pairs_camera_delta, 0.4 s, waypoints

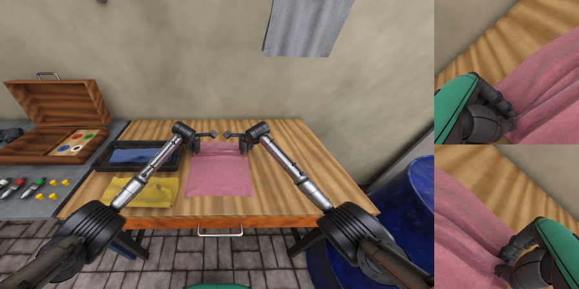R 122 31 703, 0 74 67, -1 -67 74, 0, tips 16 38 125, 22 51 126, 8 49 126, -13 47 122, -28 49 109. L -97 31 702, 0 74 67, -1 67 -74, 0, tips 14 -41 125, 20 -54 126, 1 -50 126, -13 -47 122, -28 -49 110. Base. Head 0 34. Camera 1310, 0 -75 -66

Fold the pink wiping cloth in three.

R: position x=+2 y=-13 z=-27 rotation rx=+2.8 ry=+0.2 rz=+0.3 thumb thumb_x=+3 thumb_y=+34 thumb_z=-17 index index_x=-3 index_y=-18 index_z=-9 middle middle_x=-3 middle_y=-12 middle_z=-6 ring ring_x=+0 ring_y=+1 ring_z=+0 little little_x=+0 little_y=+0 little_z=+0 | L: position x=-2 y=-14 z=-27 rotation rx=+2.5 ry=-0.2 rz=-0.3 thumb thumb_x=+5 thumb_y=-36 thumb_z=-19 index index_x=-1 index_y=+22 index_z=-10 middle middle_x=+3 middle_y=+10 middle_z=-5 little little_x=+0 little_y=+0 little_z=+0 | base forward=+0 left=+0 turn_left=+0.0
